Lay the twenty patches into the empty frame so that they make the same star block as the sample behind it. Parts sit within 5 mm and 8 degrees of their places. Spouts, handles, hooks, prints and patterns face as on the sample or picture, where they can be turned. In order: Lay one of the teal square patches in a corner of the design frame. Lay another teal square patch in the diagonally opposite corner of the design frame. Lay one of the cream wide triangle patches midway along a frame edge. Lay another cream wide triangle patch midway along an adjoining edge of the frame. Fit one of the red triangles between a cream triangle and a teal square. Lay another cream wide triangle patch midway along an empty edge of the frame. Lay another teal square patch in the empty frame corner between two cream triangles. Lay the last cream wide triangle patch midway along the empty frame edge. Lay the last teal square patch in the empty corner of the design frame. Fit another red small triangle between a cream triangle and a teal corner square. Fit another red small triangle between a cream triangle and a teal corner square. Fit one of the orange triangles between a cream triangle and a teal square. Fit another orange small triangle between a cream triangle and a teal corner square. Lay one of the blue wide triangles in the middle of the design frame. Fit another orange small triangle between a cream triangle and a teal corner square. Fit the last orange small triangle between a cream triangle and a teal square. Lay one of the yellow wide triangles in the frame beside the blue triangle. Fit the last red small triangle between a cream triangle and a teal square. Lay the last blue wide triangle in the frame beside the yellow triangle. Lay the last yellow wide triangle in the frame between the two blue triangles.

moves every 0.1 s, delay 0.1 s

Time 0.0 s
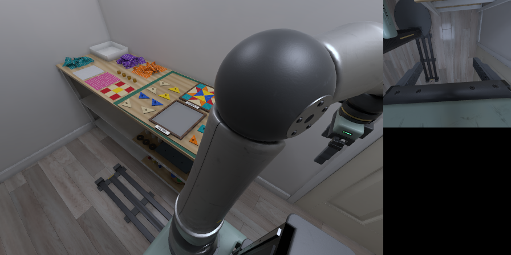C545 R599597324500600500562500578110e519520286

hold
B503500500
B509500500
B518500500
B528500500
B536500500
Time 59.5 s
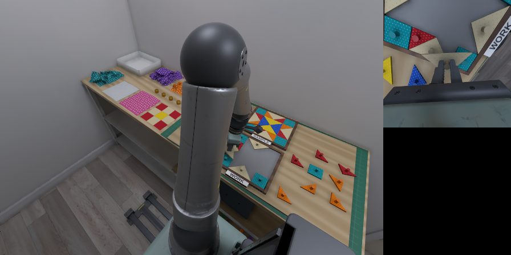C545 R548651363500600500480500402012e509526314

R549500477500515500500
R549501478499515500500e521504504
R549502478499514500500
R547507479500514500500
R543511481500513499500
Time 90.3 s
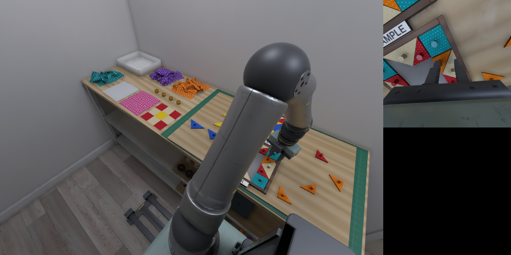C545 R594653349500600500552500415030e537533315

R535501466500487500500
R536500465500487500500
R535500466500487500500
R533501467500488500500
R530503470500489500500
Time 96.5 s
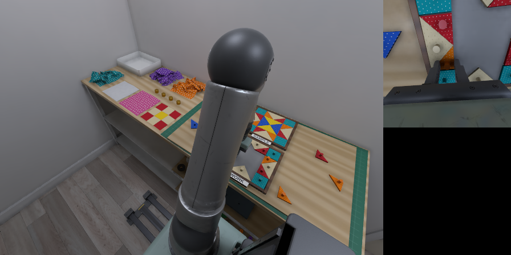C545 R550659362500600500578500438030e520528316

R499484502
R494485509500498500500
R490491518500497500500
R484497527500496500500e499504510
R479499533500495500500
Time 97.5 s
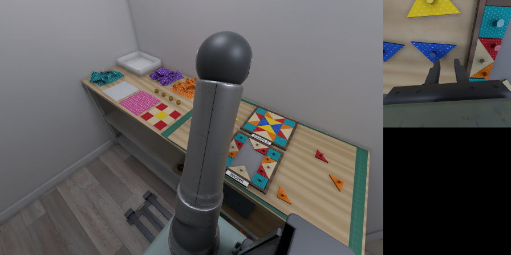C545 R533654389500600500587500451030e515532326

R491507516500498500500
R496505507
hold
hold
hold
hold
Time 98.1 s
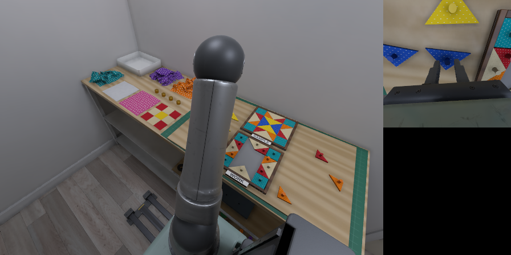C545 R531656393500600500588500452030e514534330

hold
R501500499
hold
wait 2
R500506500
R500512500
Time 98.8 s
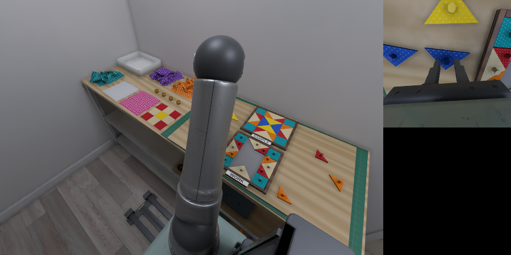C545 R531656393500600500588500452030e514534330

R500512500
R500508500
hold
R500501500
R500500500501499500470
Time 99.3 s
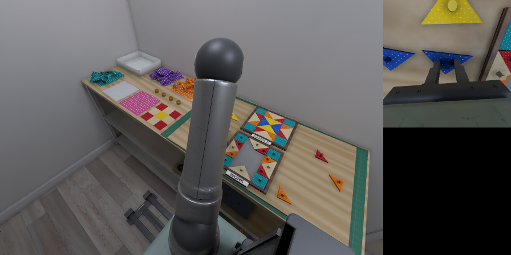C545 R531660393500600500588500452030e515536333

hold
R500500500500500500500
hold
hold
hold
R505492495500505500500
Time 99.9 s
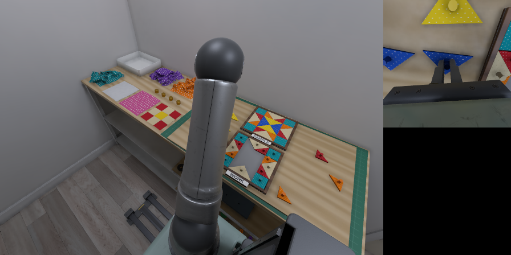C545 R531660393500600500588500453012e515536332

R511484490500511500500
R521479481500521500500
R530479474500529500500
R535486469500534500500
R537495467500536501500
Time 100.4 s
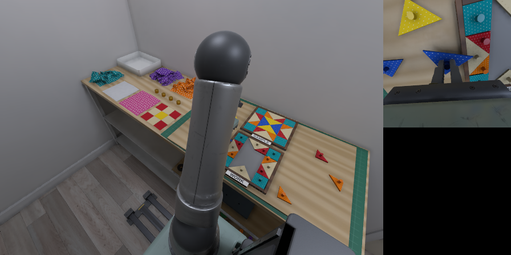C545 R542651383500600501565500424012e515531324

R538500468499536500500
R538500467499537500500
R537500467500537500500e510497491
R538502467500536500500e512499493
R536507468500534500500e512502499
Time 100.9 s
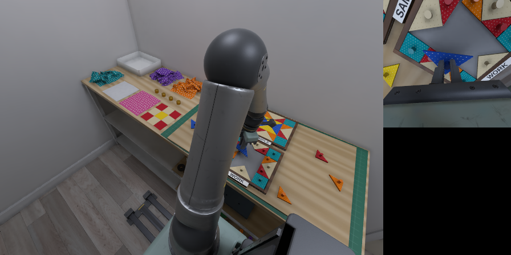C545 R562651365500600500500500400012e519529318

R532512472500532499500e512505504
R524512479500524499500
R515509487499514500500
R507505494499507500500
hold
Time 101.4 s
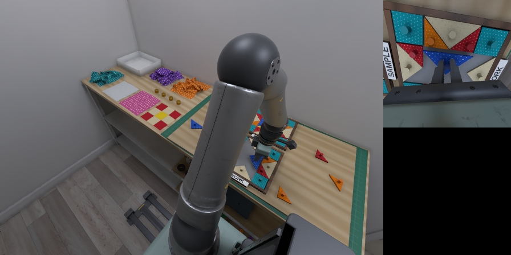C545 R576656353500600500457500410012e525531319

hold
hold
R500504500
R500507500
R501507499
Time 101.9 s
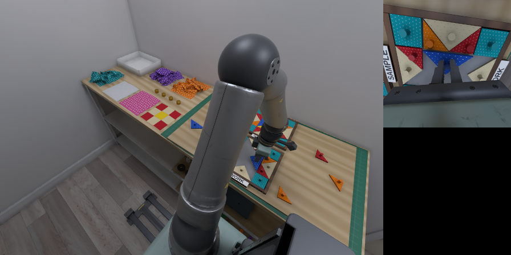C545 R576658353500600500456500410012e525531320

R502504498
R502502499
hold
hold
R501501500500500500518
hold
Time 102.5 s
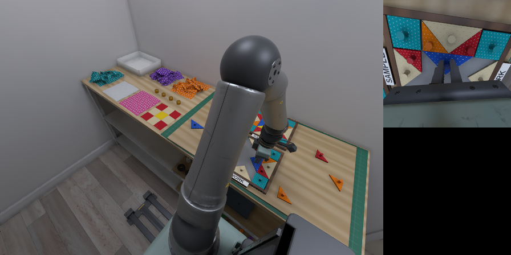C545 R576659353500600500456500410012e526532321

R500500500
hold
hold
hold
R507492498
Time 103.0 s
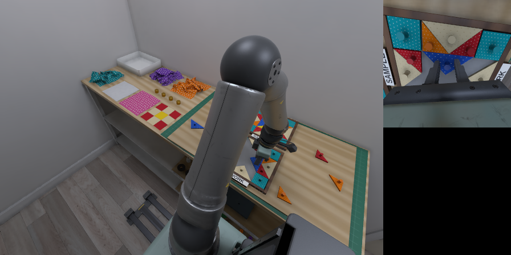C545 R576659352500600500456500410030e526532321

R515484496
R527485491
R538491488
R546496486
R548499485
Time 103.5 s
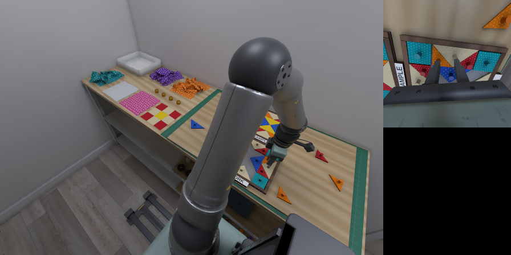C545 R590653348500600500456500410030e530532319

R548501484
R549500484
R549500485
R549500485
R548500485e532517495
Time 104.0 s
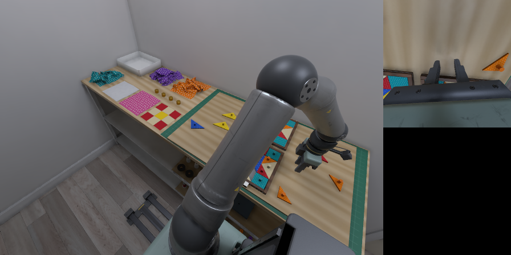C545 R620653338500600500456499410030e549542321

R548500484e532519494
R548500484
R548501486
R546501486
R542503486
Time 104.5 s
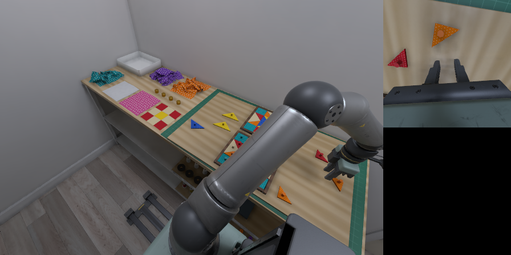C545 R646653330499600499456499410030e566554318

R531505490
R519507494
R509505498
hold
hold
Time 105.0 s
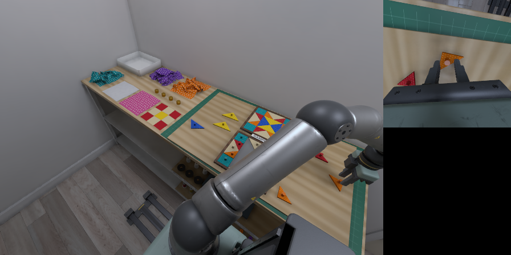C545 R656656327500600500456499410030e573562316

hold
hold
R500506500
R500512500
R499512500
R500508500
